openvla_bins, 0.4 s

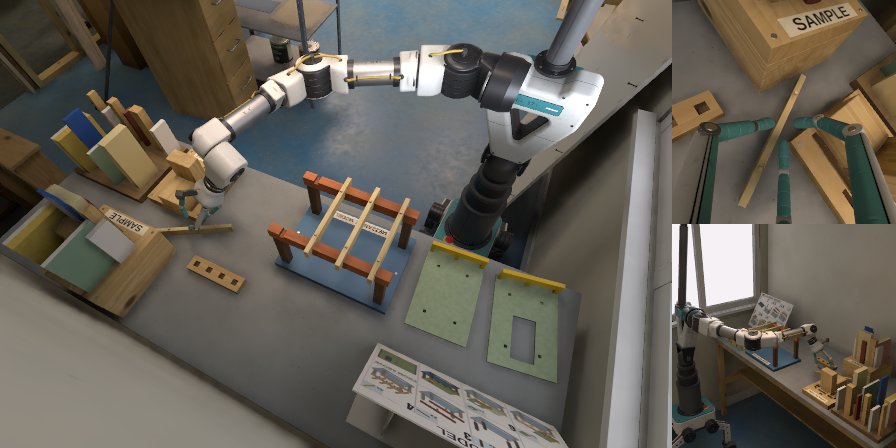R -424 -10 1041, -56 46 69, -5 -85 52, 30, tips 0 -21 199, 18 11 200, -19 10 199. Base. Camera 927, -5 -52 -85

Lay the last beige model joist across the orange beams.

122 141 149 128 128 128 44 128 128 128 128 128 128 128 128 128 128 128 128
